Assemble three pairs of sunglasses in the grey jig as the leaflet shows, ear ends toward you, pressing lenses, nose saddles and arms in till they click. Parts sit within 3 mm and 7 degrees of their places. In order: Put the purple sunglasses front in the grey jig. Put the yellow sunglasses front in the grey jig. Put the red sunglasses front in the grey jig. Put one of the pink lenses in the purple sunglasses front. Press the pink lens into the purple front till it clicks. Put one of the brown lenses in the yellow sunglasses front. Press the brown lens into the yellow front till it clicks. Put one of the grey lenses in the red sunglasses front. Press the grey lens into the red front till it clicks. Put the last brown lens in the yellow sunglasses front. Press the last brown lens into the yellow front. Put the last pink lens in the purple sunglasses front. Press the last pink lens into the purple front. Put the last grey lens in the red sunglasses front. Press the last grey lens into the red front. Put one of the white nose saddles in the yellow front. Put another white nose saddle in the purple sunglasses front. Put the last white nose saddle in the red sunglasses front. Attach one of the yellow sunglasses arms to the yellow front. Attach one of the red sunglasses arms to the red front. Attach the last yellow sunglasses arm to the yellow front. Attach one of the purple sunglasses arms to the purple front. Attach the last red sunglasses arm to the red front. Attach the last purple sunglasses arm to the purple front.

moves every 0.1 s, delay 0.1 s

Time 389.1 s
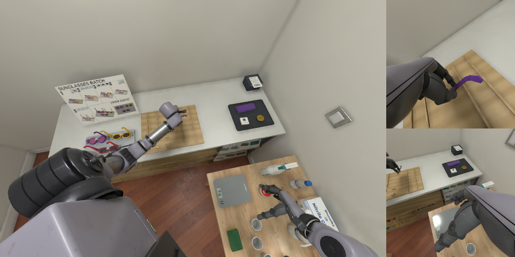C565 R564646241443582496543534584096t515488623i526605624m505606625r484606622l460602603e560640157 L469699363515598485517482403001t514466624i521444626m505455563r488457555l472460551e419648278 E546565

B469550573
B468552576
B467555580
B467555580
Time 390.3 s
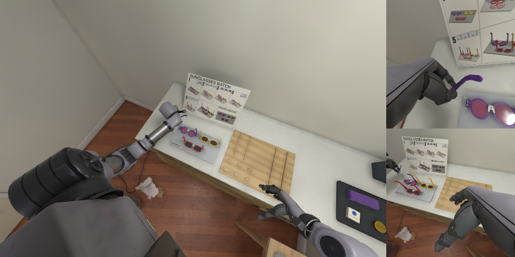C565 R563647240443582496543534584096t515488623i526605624m505606625r484606622l460602603e559640156 L468699362515598485516482403001t514466624i521444626m505455563r488457555l472460551e418649278 E546565

B493514520
B497507509
hold
hold
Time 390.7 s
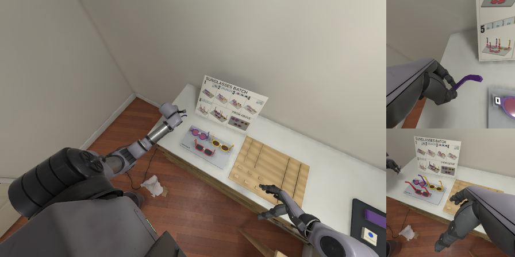C565 R570645236443582496544534583096t515488623i526605624m505606625r484606622l460602603e566639152 L477698359515598485515482403001t514466624i521444626m505455563r488457555l472460551e426647275 E546565

hold
hold
hold
L513501495499502491500
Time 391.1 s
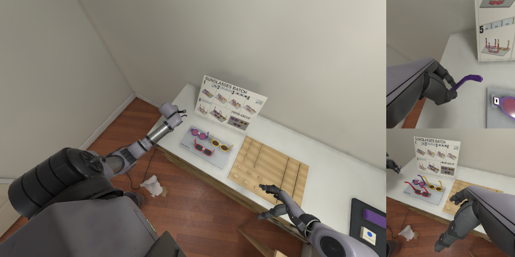C565 R571645236443582497544534583096t515488623i526605624m505606625r484606622l460602603e566639152 L478698359514598485515482403001t514466624i521444626m505455563r488457555l472460551e426647275 E546565

L526502490498505482500
L530503486496509473500
L531504485495512466500
L524510485495512464500
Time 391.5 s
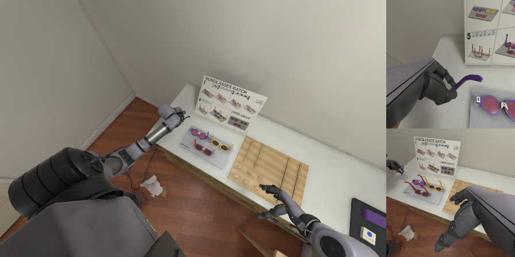C565 R571645236443582497544534583096t515488623i526605624m505606625r484606622l460602603e566638152 L487698355535591480503477403001t514466624i521444626m505455563r488457555l472460551e422647274 E546565

L517517486495511467500
L512518489496509473500
L507515493498507480500
L504510496499504488500
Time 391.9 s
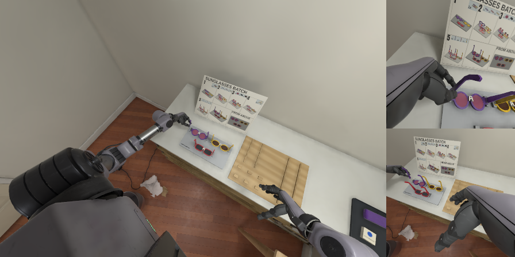C565 R571645236443582497544534583096t515488623i526605624m505606625r484606622l460602603e566638152 L497703348568565465476475406001t515466624i521444626m505455563r488457555l472460551e415644276 E546565

L501504499500501495500
hold
hold
hold
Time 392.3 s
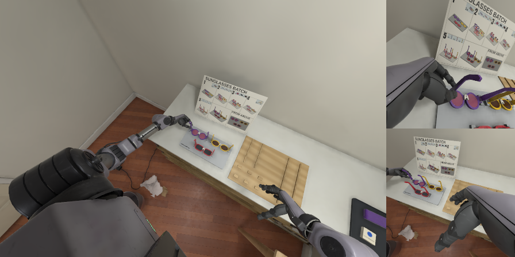C565 R571645236443582497544534583096t515488623i526605624m505606625r484606622l460602603e566639152 L498706347573557463470478407001t515466624i521444626m505455563r488457555l472460551e415643278 E546565

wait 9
L501499500
hold
hold
hold
hold
hold
hold
L500502500
L501503500501499499500
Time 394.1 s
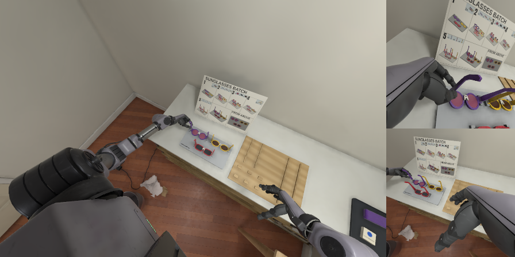C565 R571645236443582497544534583096t515488623i526605624m505606625r484606622l460602603e566639152 L499706347573557463470478407001t515466624i521444626m505455563r488457555l472460551e415643278 E546565

L501504500
L500505500
L500503500
L500502500
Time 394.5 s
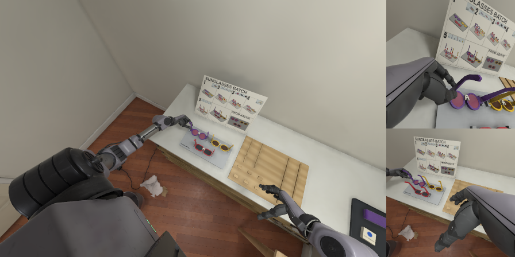C565 R571645236443582497544534583096t515488623i526605624m505606625r484606622l460602603e566638152 L499707347574557464470479407001t515466624i521444626m505455563r488457555l472460551e416644278 E546565

hold
hold
hold
L500501500t505481493i498518492m500500501r500500501l500500501
L500503500t506473489i498525487
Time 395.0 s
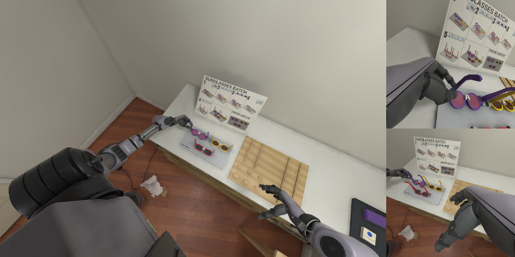C565 R571645236443582497544534583096t515488623i526605624m505606625r484606622l460602603e566639152 L499708347574557464471479407001t515466624i521444626m505455563r488457555l472460551e416644278 E546565

L500504499i498526487
L500504499t506473489i498526486
L499505498m500500499r500500499l500500499
L498507497
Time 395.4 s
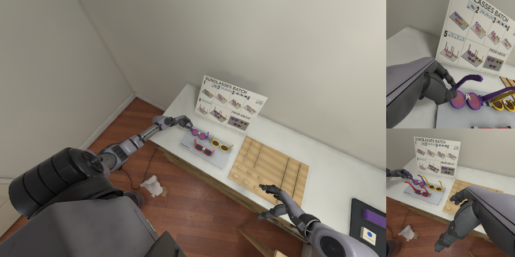C565 R571645236443582497544534583096t515488623i526605624m505606625r484606622l460602603e566639152 L499709347574557464470479407000t515465624i521444626m505455563r488457556l472460552e417644278 E546565

L498508497
L498509496
hold
hold
